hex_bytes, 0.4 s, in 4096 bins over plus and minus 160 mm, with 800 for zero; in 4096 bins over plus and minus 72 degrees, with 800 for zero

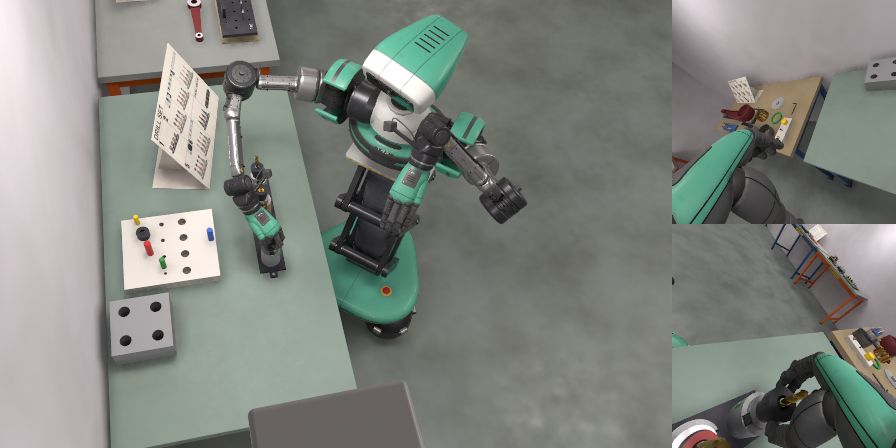R -73 1691 977, 0 100 0, 77 0 -64, 38, tips 16 20 125, 24 73 126, 7 72 126, -10 43 56, -22 42 51. L 246 1294 846, 0 100 0, 47 0 88, 96, tips 15 12 123, 21 -106 124, 4 -106 125, -13 -107 122, -28 -104 102. Base. Camera 1834, 7 85 52, 100 -8 0

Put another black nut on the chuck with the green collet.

8008008008008008007C58017B68027FF8608038018628038048008207F780481E800800800800800800000800800800800800800800800800800800800800800800800800800
